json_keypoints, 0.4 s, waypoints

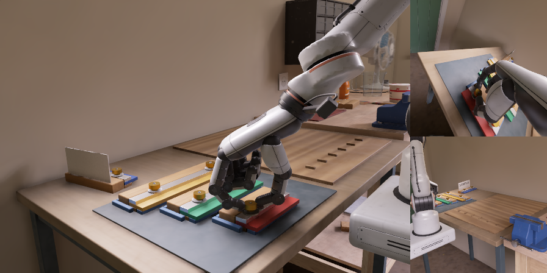R 306 382 34, 0 -1 -100, 87 49 -1, 5, tips 17 47 155, 32 83 156, 9 63 98, -14 58 88, -31 58 79. Camera -38 858 317, 67 -71 -24, -73 -68 -4
{"arm": {"points": [306.2, 383.5, 153.7, 295.0, 376.1, 33.8, 316.5, 388.4, 33.6], "thumb": [17.1, 46.9, 155.3], "index": [32.4, 83.2, 156.5], "middle": [9.1, 62.8, 98.3], "ring": [-13.9, 58.0, 88.1], "little": [-30.6, 58.1, 79.4]}}

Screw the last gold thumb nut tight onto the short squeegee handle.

{"arm": {"points": [305.7, 382.9, 153.9, 295.1, 377.0, 34.0, 315.8, 388.9, 33.9], "thumb": [25.1, 44.6, 155.1], "index": [25.0, 86.1, 156.4], "middle": [9.1, 62.8, 97.7], "ring": [-13.9, 58.0, 87.8], "little": [-30.1, 58.1, 79.0]}}
